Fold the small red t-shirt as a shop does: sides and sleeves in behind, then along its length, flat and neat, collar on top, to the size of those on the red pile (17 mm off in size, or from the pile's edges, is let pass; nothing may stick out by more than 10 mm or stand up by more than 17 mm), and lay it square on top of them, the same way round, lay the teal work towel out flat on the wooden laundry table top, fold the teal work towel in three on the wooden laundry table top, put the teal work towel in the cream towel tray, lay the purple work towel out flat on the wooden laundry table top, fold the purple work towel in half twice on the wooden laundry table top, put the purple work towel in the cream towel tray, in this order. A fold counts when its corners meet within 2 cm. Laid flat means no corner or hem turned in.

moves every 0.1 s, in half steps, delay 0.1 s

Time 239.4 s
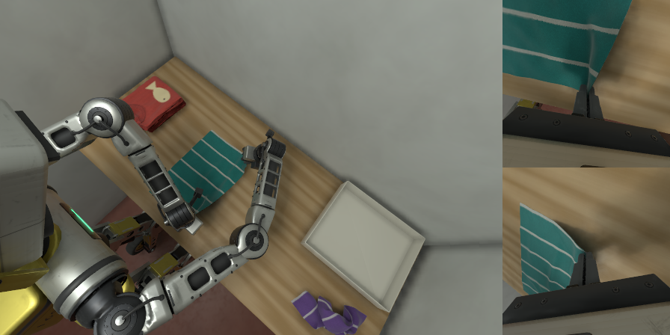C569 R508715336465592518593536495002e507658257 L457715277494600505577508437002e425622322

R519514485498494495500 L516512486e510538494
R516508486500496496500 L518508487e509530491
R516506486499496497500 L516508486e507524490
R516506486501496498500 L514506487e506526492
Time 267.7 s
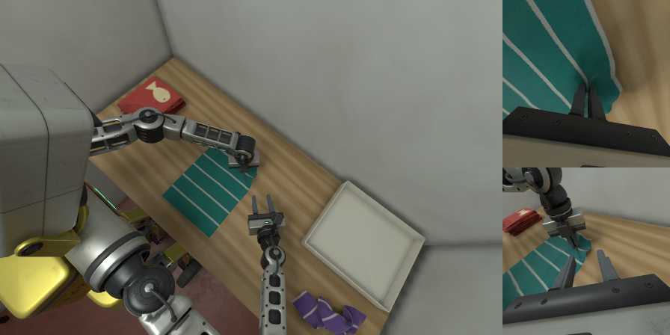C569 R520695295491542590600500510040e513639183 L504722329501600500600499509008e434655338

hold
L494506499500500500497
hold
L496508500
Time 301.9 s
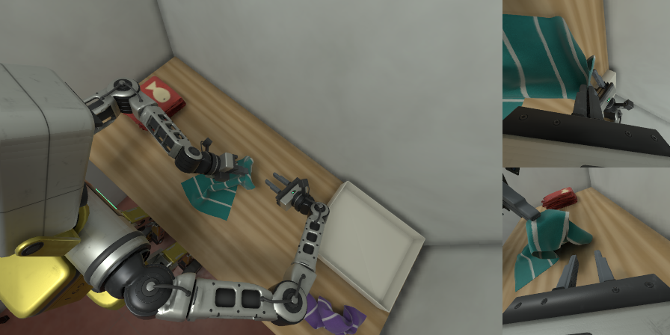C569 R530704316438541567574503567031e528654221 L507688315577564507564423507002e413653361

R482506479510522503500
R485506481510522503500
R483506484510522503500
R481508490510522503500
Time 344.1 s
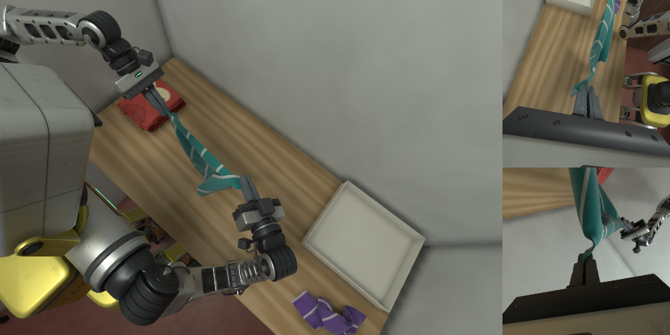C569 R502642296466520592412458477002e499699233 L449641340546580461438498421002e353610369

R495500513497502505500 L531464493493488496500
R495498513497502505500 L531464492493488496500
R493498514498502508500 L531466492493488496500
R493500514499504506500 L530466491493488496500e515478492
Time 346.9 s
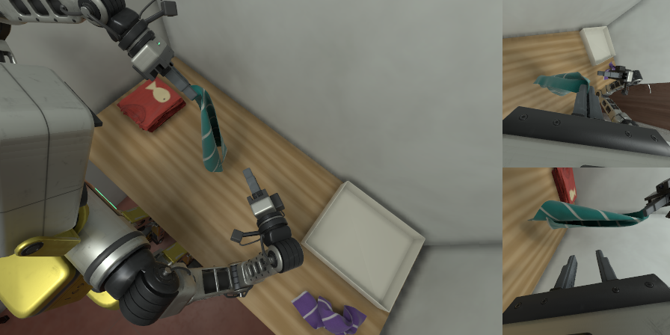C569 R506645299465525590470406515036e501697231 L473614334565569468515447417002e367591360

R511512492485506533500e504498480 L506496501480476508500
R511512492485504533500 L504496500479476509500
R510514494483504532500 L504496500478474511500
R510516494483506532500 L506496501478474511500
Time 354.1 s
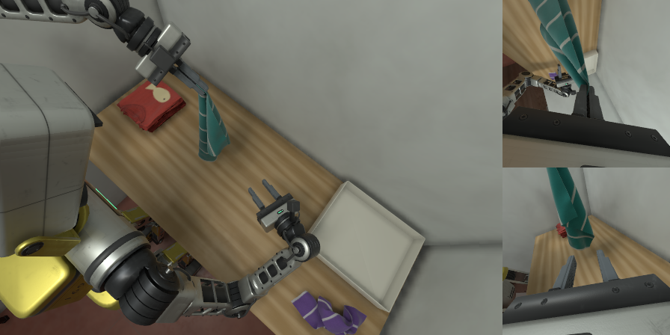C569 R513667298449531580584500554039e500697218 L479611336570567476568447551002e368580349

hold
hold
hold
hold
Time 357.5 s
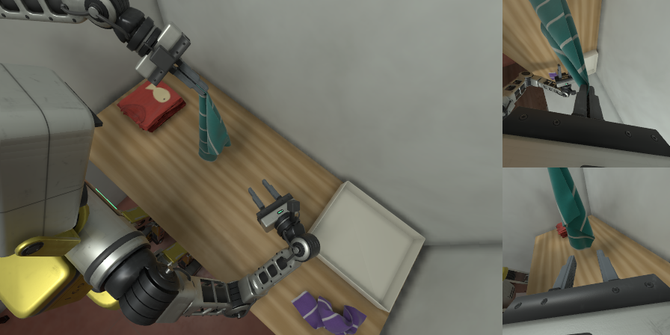C569 R513667298449531580584500554039e500697218 L479611336570567476568447551002e368580349

hold
hold
hold
hold
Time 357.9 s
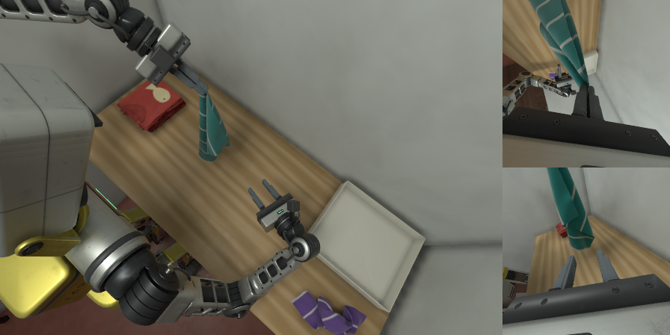C569 R513667298449531580584500554039e500697218 L479611336570567476568447551002e368580349

hold
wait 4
R498498504 L500500500505504498500
R497498505502498501500 L499500502508510497500
R496498507502496501500 L499500502511512497500
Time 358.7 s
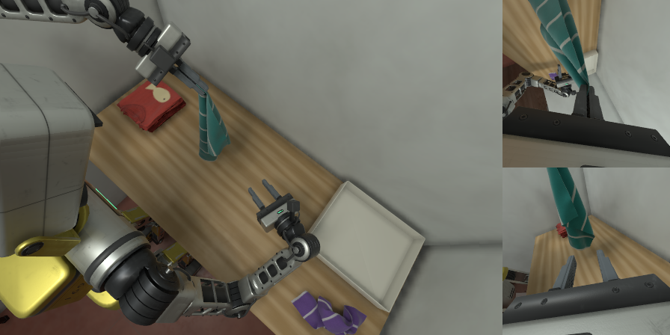C569 R513667298449531580584500554039e500697218 L479611336571567476568446549002e368580349

R495498506502496501500 L501500503514514496500
R495498506503494504500 L501500503517516493500
R494498508503494504500 L501500503519518494500
R492498511504494502500 L500500504521520495500
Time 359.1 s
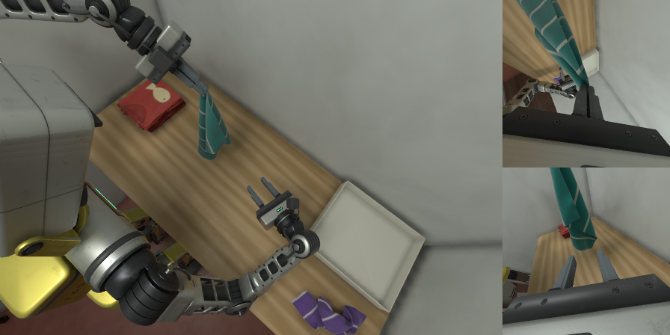C569 R512667299446529579583500556039e500697219 L479611336570567475571440538002e368582351

R492496511504494502500 L501500503522520493500
R493496510504494502500 L501500503523522492500
R491498509503494504500 L500500504523524492500
R492498511503494504500e499504520 L500500504524524492500
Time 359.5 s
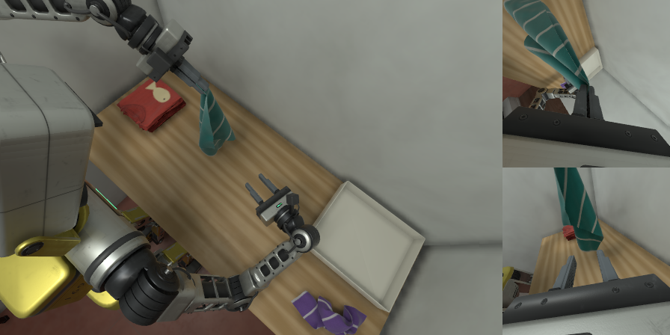C569 R511666301442526577580500560039e501697222 L479611337570567475572432518002e369584353

R491496513504492502500 L500500504524524492500
R491496513504492502500 L500498504525524491500
R491496513503494504500 L500500504525524491500
R490496511503494504500 L501500503527526492500
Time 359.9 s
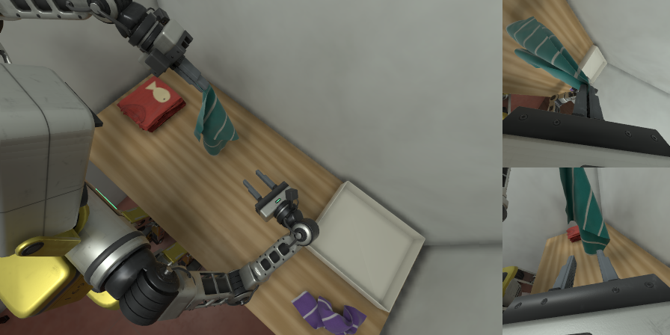C569 R509665304437523574577500564039e501698226 L479611338569568475568427492002e370586355

R490498511504492502500 L501500503526524493500
R492498511505492503500 L500500504524524492500
R492496511504494505500 L500500504523524492500
R492496511503494504500 L500500504523522492500
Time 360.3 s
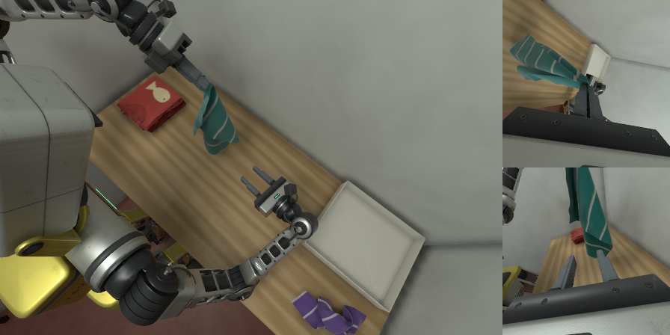C569 R507665307432519571573500569039e501698229 L479611339568569475558428462002e371588357

R493496510502494501500 L501500503522520493500
R493498510504494502500 L501500503522520493500
R493498510504494502500 L501500503519520494500
R494498508502496501500 L501500503516516495500
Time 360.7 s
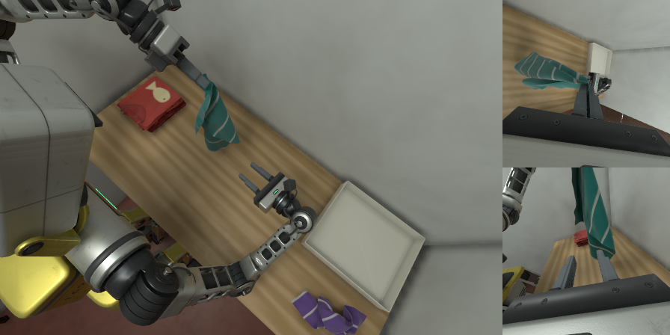C569 R505664309429516568569500572039e501698232 L479611340568569476547433442002e371590359

R495498506501496503500 L501500503514514494500
R495498504501496503500 L499500502514514496500
R497498505502496501500 L499500502511510497500
L502500501505506498500
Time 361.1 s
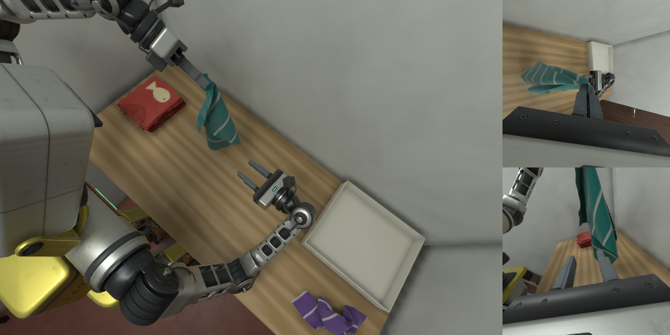C569 R504663310426515566567500574039e501698234 L479611340568569475537439430002e372591360

R499500502
L500500500
hold
hold
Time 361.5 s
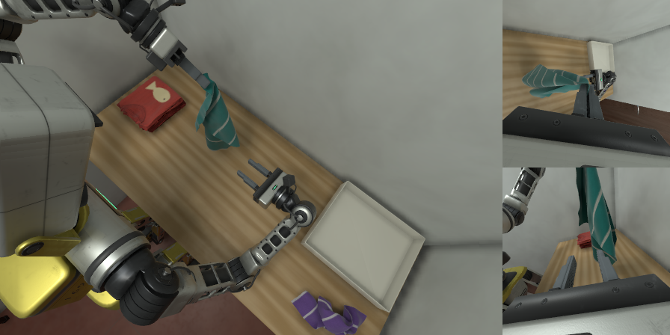C569 R503663311426514565566500575039e501697234 L479611340568569475534440427002e372591360

hold
hold
hold
hold
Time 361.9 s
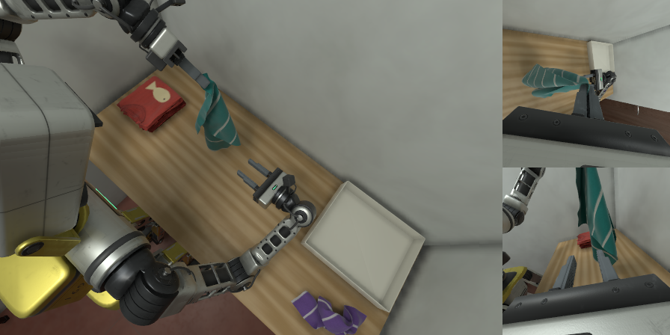C569 R503663311426514565566500575039e501697234 L479611340568569475534440427002e372591360

hold
hold
hold
hold
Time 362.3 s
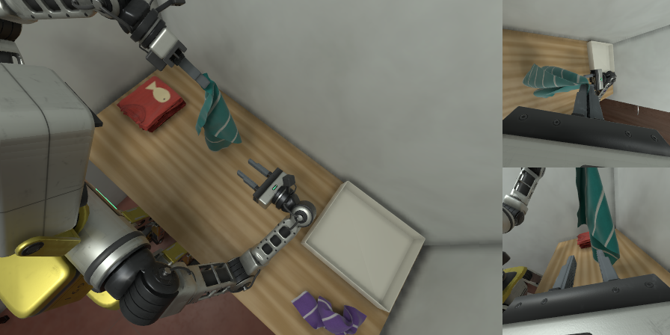C569 R503663311426514565566500575039e501697234 L479611340568569475534440427002e372591360

hold
hold
hold
hold
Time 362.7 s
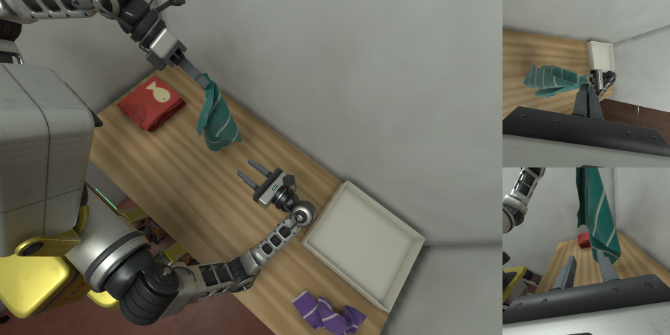C569 R503663311426514565566500575039e501697234 L479611340568569475534440427002e372591360

hold
R489498503500502500500
R478496507502504501497
R470494509502506501500
R468494513502506501500
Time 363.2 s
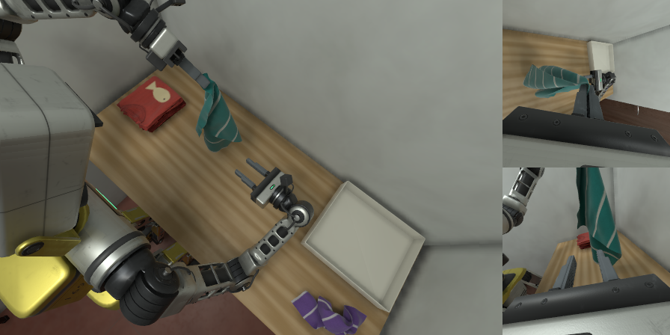C569 R502663311426514566567500574039e500698234 L479611340568569475534440427002e372591360

R465494515501508503500
R459494517501508503496
R455494521502508501500e473516508
R456494524500510500497e472516510
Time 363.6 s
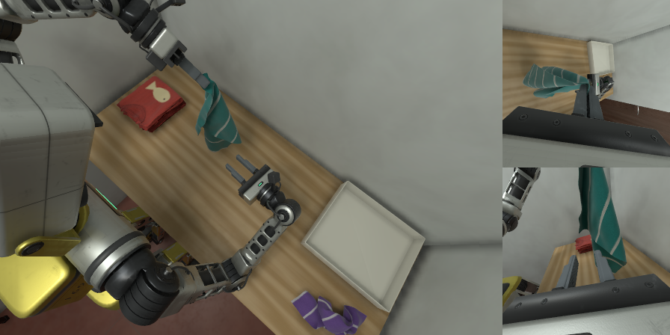C569 R494662314430512570571500571032e496701234 L479611340568569475534440427002e372591360

R455492526502510501500
R454492528502510501500
R455494530502510501500
R457494534501510503496
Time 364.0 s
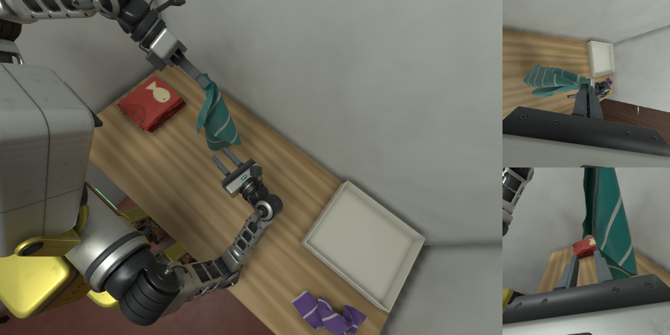C569 R483660321436511576576500565029e490704236 L479611340568569475534440427002e372591360

R459494535501510503500
R460494533502510501500
R462496530502508501500e472510519
R465496529502506501500
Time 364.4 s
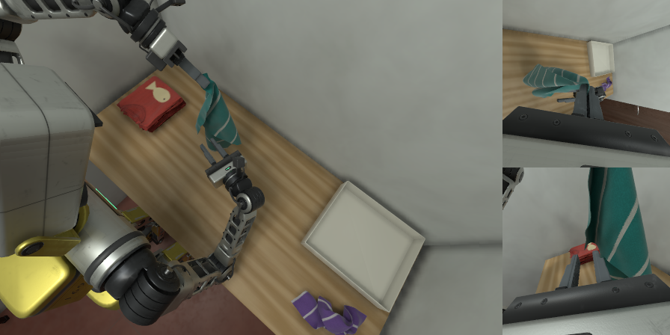C569 R474659328441510581581500559025e485706239 L479611340568569475534440427002e372591360

R472498528502504501500
R479498527
R483500527500502500500
R486500522
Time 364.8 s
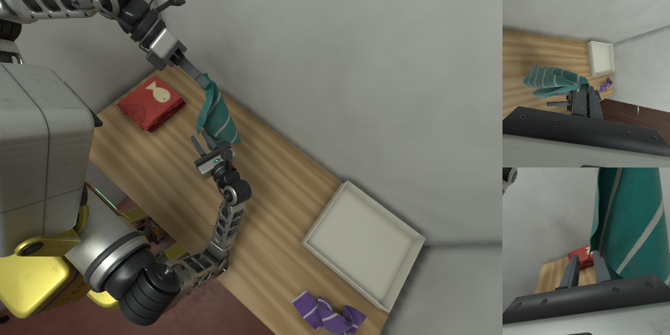C569 R468658334444508582583500556025e481707244 L479611340568569475534440427002e372591360

R492500511
R498500504
hold
hold
hold
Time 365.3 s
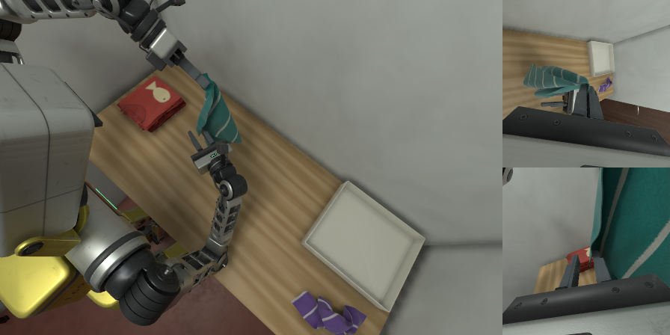C569 R466658337445509583583500556025e480707246 L479611340568569475534440427002e372591360

R502500501500502500495
R504500502
R503500504500500500495
hold
R500500500500500500495
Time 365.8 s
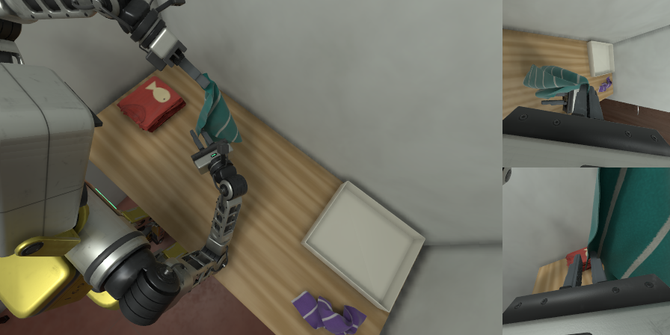C569 R466658338445509583584500555016e480707246 L479611340568569475534440427002e372591360

R500500500
R500500500500500500497
hold
R500500500500500500497
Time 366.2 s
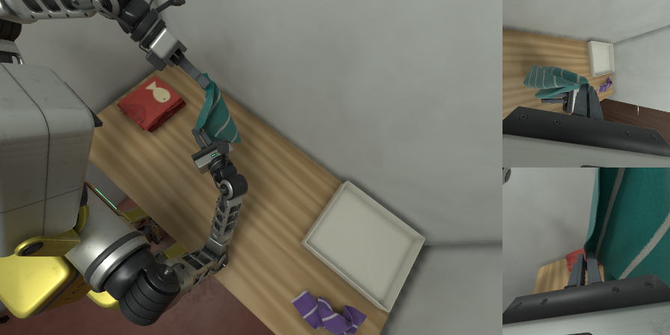C569 R466658338445509583584500555006e480707246 L479611340568569475534440427002e372591360

hold
hold
hold
hold
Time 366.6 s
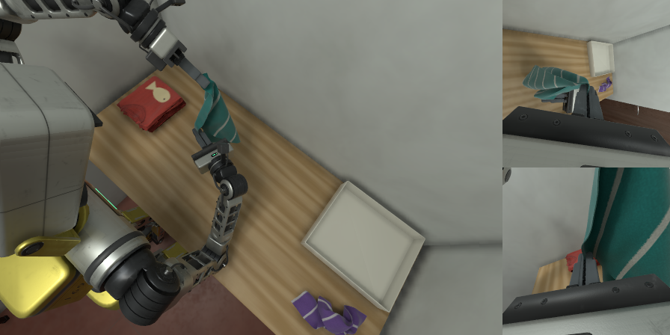C569 R466658338445509583584500555002e480707246 L479611340568569475534440427002e372591360

hold
hold
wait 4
Re523494487
Re557482469
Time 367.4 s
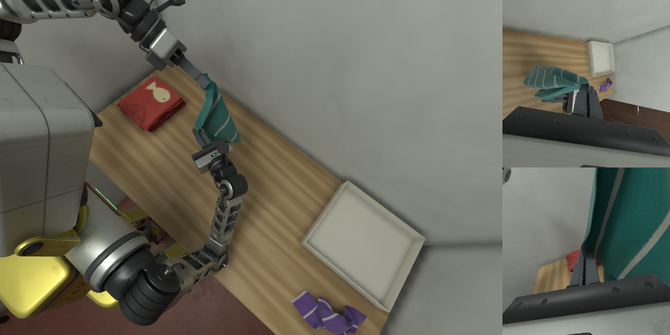C569 R466658338445509583584500555002e480707246 L479611340568569475534440427002e372591360

Re577470457
Re580462456
Re576456459
Re573450464
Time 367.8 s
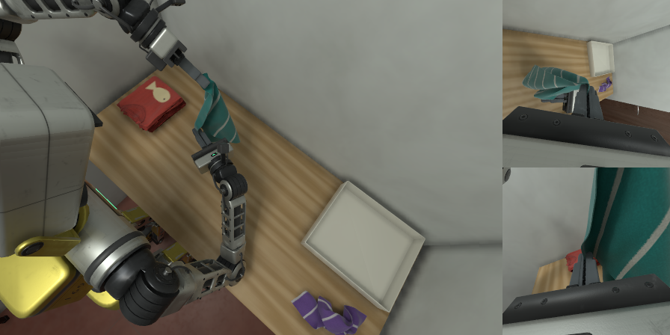C569 R466658338445509583584500555002e495701238 L479611340568569475534440427002e372591360

Re569444468
Re564440473
Re558438476
Re550436481
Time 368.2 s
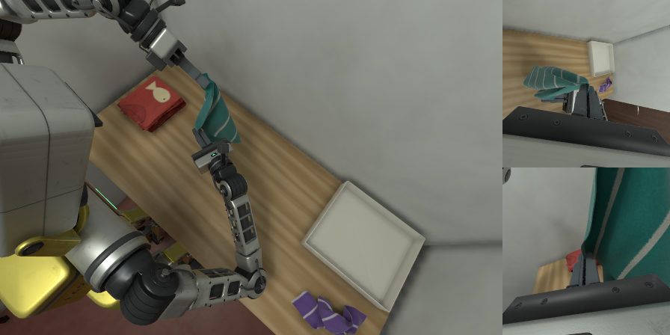C569 R466658338445509583584500555002e510690231 L479611340568569475534440427002e372591360

Re546434486
Re541436490
Re536438492
Re530438495
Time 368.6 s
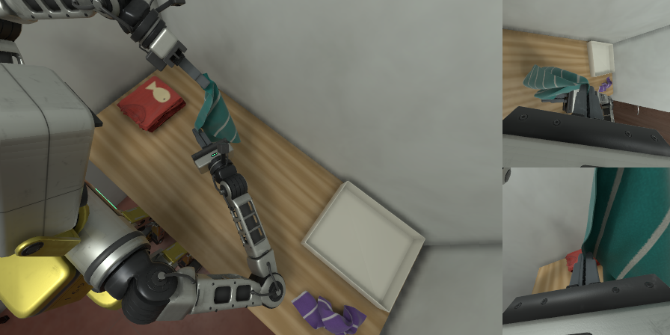C569 R466658338445509583584500555002e520676228 L479611340568569475534440427002e372591360

Re526440498
Re522442500
Re520446501
R500500500e512462502
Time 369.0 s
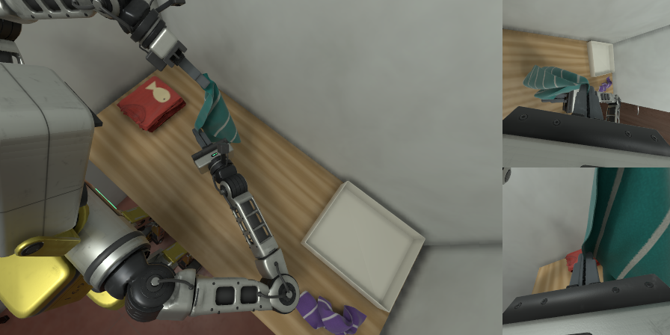C569 R466658338445508583584500555002e526663227 L479611340568569475534440427002e372591360

Re504486500
hold
hold
hold
hold
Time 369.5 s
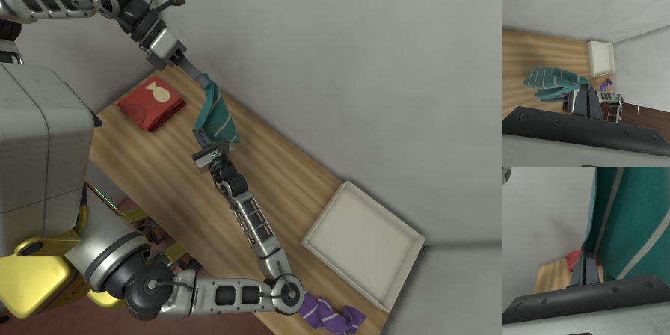C569 R466658338445508583583500555002e528658227 L479611340568569475534440427002e372591360

hold
R500496500 L500496500
R500484500e500482500 L500484500e497480496
R500468500e500464500 L500466500e497462496
R500454500e500454500 L498454499e499454497
R500450500e502452501 L500450500e501456498
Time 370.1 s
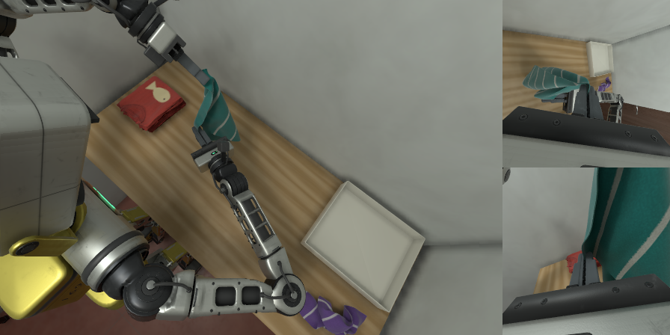C569 R466654338445508583583500555002e528654228 L479607340568569475534440427002e372587360

R500452500e502454501 L500452500e501458498
R500462500e500460500 L501460498e500460500
R500476500e496472498 L500476500e498466504
R500492500
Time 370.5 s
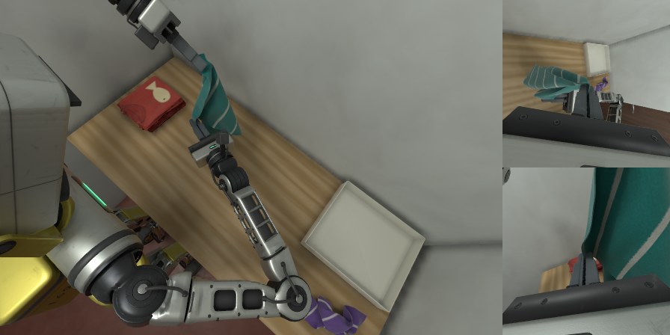C569 R466644338445509583583500555002e528644228 L479597340568569475534440427002e372578359

hold
hold
hold
hold
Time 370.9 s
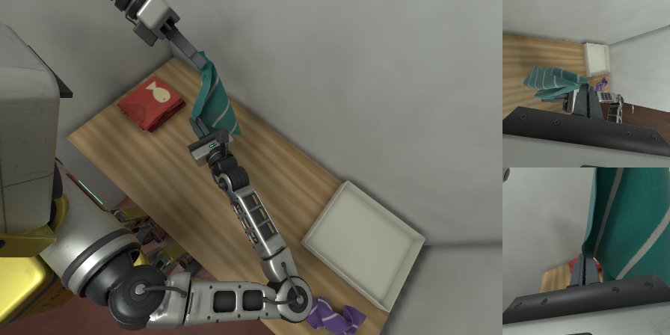C569 R466643338445509583583500555002e528643227 L479596341568569475534440427002e372576360

hold
hold
R509502496497500496500 L499500506497496501500
R521504491495502493500 L498502512495492502500
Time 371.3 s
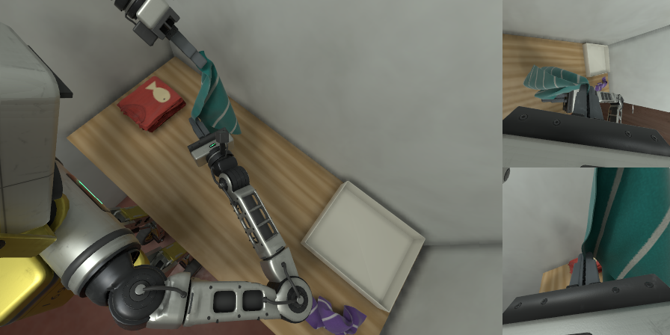C569 R466643338445509583583500555002e528643227 L479596341568569475535440428002e372576360

R527506487495502493500 L498504517490490502500
R530504486494502490500 L497506519490488502500
R535506485492502489500 L496508520487486502500
R541502483493502487500 L495508522486486504500
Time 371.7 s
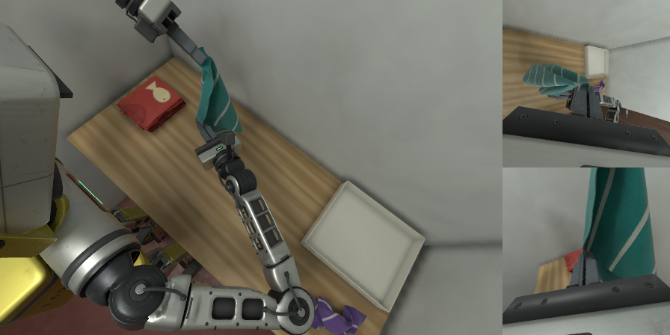C569 R473644335447516583584497554002e528641223 L479597344569568476541436435002e371576360

R547500484491504486500 L498512526485484503500
R550496486491504486500 L499512529485482503500
R551492489490504485500 L499514529484482505500
R553488489490504484500 L500514530482482504500
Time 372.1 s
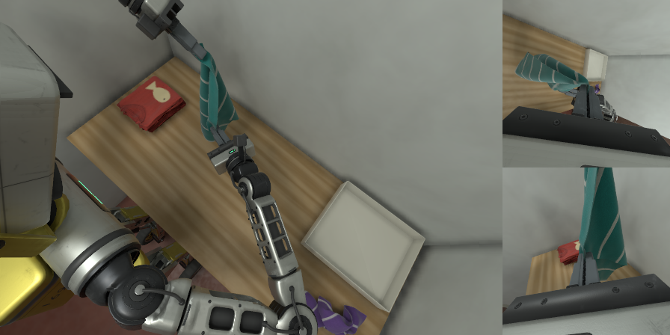C569 R483644332451527583585492552002e528638217 L478600350570568477550430449002e369578361

R553484494490504484500 L501516532482480504500
R551482497489504483500 L503516533482478504500
R549480501488502485500 L506518532482480504500
R549480505488502485500 L508520531485484503500
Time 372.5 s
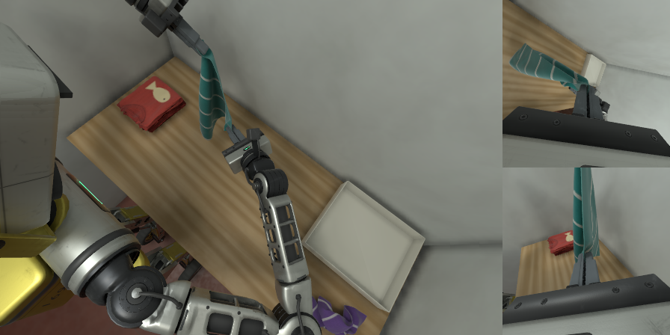C569 R494641330458539582585485551002e528633215 L478603357571567478559426467002e368579363

R548478512490502485500 L508522531487486502500
R549476514489502487500 L507522533487486502500
R548474516489502487500 L507522533487486502500
R546474520489500487500 L510524532487486502500
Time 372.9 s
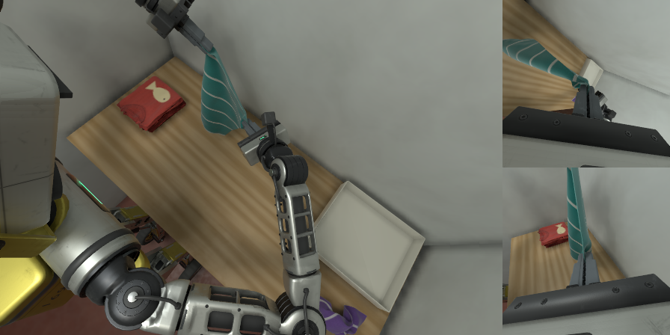C569 R503636332463549579584481551002e529630220 L480607363572566479563425480002e370582364

R542474522490500488500 L511526531487486502500
R540474523490502488500 L511526531487488502500
R538474527490502488500 L512524529488488501500
R535476528490502488500 L511524526490488502500
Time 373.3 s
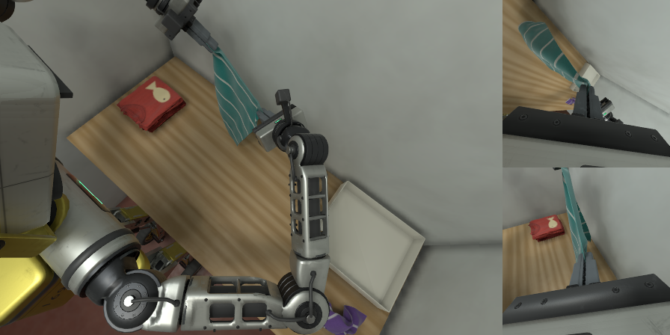C569 R513631337468558575582478552002e530626229 L482613370573566480566425493002e372585366

R531478527492500489500 L511524526490488502500
R529478527494500490500 L510522523490490502500
R526482527493502492500 L511520522492492503500
R521484525493502492500 L510520519493492501500
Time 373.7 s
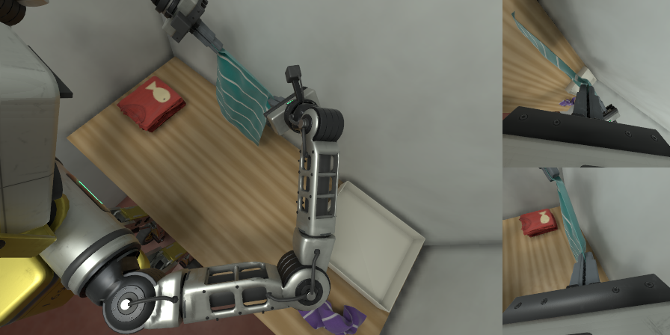C569 R521625344473566571580475554002e530621239 L485618376574565481567426506002e375587368

R518486521495500493500 L510518516493492501500
R516486517497500494500 L507514513495494502500
R510492512 L504508509497496501500
hold
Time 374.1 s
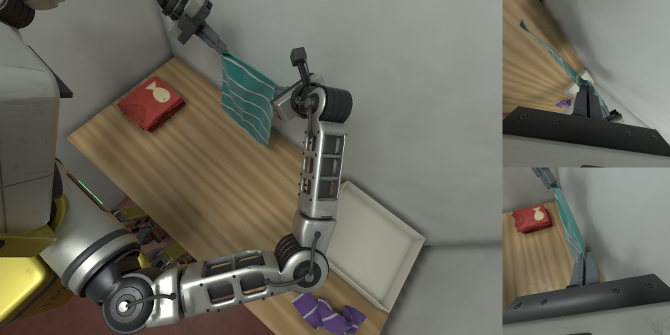C569 R524622348477570568579473555002e529617247 L487622379574564481567427512002e377590368

hold
hold
hold
hold
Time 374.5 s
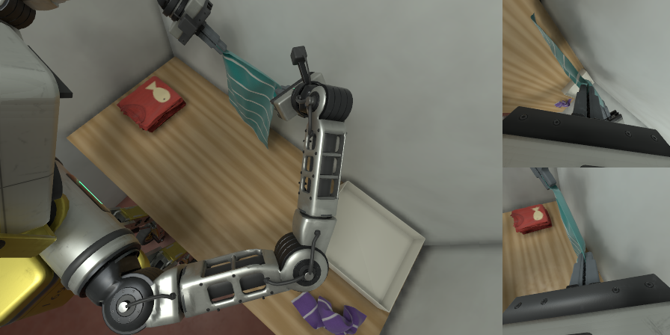C569 R524622349477570568579473555002e528616247 L487622379574564481567427512002e377590369

hold
hold
hold
hold
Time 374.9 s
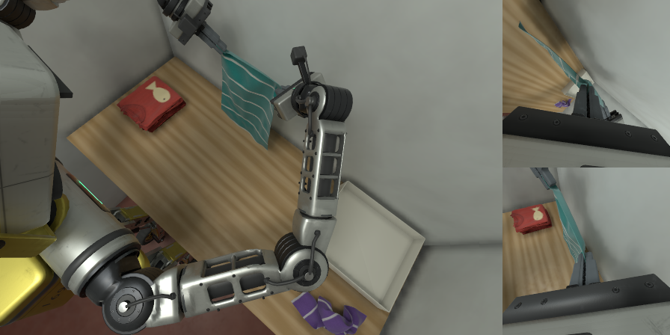C569 R524622349477570568579473555002e528617247 L487622379574564481567427512002e377590369

hold
hold
hold
hold
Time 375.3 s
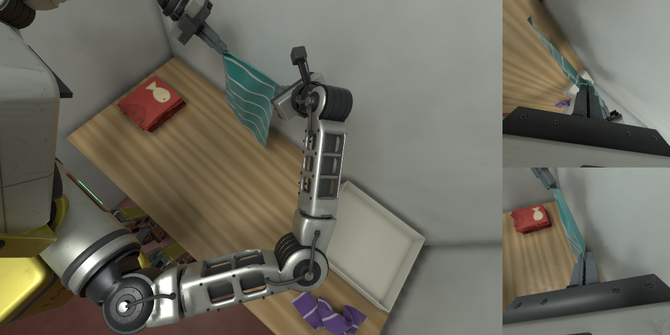C569 R524622349477570568579473555002e528617247 L487622379574564481567427512002e377590369

hold
hold
hold
hold
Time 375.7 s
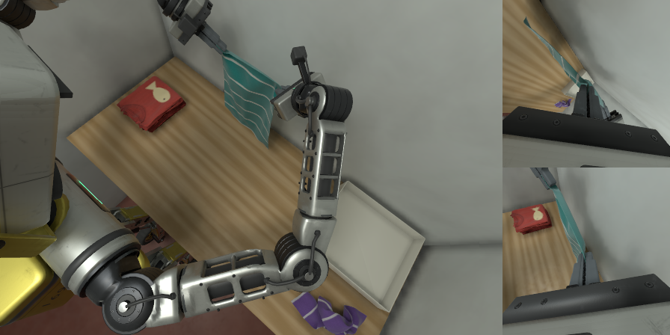C569 R524622348477570568579473555002e528617247 L487622379574564481567427512002e377590369

hold
hold
hold
hold
